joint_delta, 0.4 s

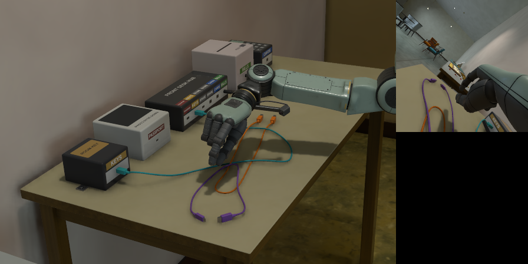R joints 18 11 87 68 -73 -82, 651 51 77, 41 40 -82, 44 70 56, 0, tips 27 59 144, 27 94 150, 7 49 77, -13 45 71. Torso joints 665. Base. Camera 746 1461 805, -3 -91 -42, -100 6 -5

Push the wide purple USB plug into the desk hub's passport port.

R464526464512456346500t500500500i500500500m500500500r500500500 B500500500
